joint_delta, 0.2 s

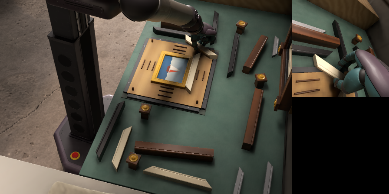R joints 46 84 48 120 43 -16 -143, 392 129 38, 0 1 -100, 41 91 1, 19, tips 15 31 124, 24 65 125, 7 64 125, -10 40 63, -21 39 57. Torso joints 851. Base. Camera 630 -1013 1043, -25 61 -75, 93 38 0

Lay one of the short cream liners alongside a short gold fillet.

R500491502504505503502485t502521493i499490497m499489496r500500497l501501498 B500500500
